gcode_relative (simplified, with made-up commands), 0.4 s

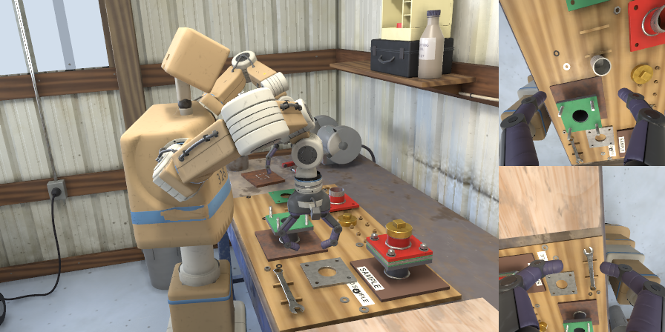R 301 -300 240, 0 0 -100, -100 1 0, 47, tips 0 -32 130, 0 31 131. L 310 300 228, 0 0 -100, 100 0 0, 105, tips 0 61 146, 0 -61 147. Base. Camera 171 -1174 740, 1 95 -32, 100 -3 -7

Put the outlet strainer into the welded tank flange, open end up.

T1 G91 G1 X0.0 Y0.0 Z0.0 A0.0 B0.0 C0.0 S47.1
T2 G91 G1 X24.8 Y5.9 Z-34.1 A0.0 B0.0 C0.0 S78.7
T2 M100 (thumb) 0.0 -7.0 0.7
T2 M100 (index) 0.0 12.6 0.5
